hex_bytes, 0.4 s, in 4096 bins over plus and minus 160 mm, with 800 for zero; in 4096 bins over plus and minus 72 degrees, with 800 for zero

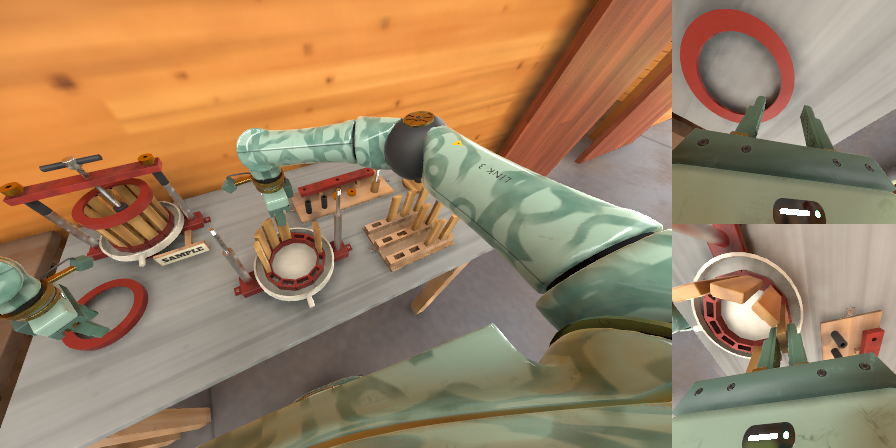R -148 459 385, 0 100 0, -41 0 91, 11. L -539 529 140, 0 100 -1, 81 0 -58, 50. Base. Camera 1390, 0 78 63, 100 0 0

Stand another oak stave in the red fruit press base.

7FF8068028047FF7FFB738008008008008008008BA800800800
